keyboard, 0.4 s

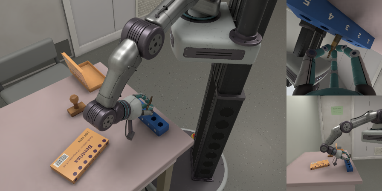R 13 610 577, 55 51 66, -74 -7 67, 10, tips 0 -16 123, 10 6 123, -6 4 124. Camera 1563, 0 70 71, 100 0 0

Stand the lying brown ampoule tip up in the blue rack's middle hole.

> a6 f3 s6 k2 j2 x4 thumb 0 -1 1 index -2 1 0
